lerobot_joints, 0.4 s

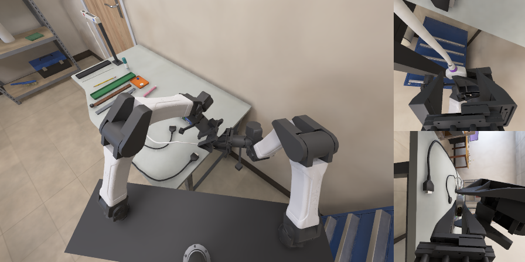R joints 19 39 133 -59 26 80, 362 -15 882, 9 98 -17, 21 15 97, 14. L joints 33 33 90 44 44 -58, 369 -17 883, -25 -69 -68, 97 -19 -17, 75. Camera 24 9 1494, 55 7 -83, 12 -99 0
{"right_j1.pos": 18.9, "right_j2.pos": 38.7, "right_j3.pos": 133.0, "right_j4.pos": -58.7, "right_j5.pos": 26.2, "right_j6.pos": 80.1, "right_grip.pos": 19, "left_j1.pos": 33.1, "left_j2.pos": 32.9, "left_j3.pos": 89.5, "left_j4.pos": 43.7, "left_j5.pos": 44.1, "left_j6.pos": -58.0, "left_grip.pos": 100}

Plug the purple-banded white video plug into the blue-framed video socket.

{"right_j1.pos": 18.9, "right_j2.pos": 38.7, "right_j3.pos": 133.0, "right_j4.pos": -58.7, "right_j5.pos": 26.1, "right_j6.pos": 80.1, "right_grip.pos": 6, "left_j1.pos": 32.9, "left_j2.pos": 29.0, "left_j3.pos": 97.5, "left_j4.pos": 34.7, "left_j5.pos": 44.9, "left_j6.pos": -49.2, "left_grip.pos": 75}
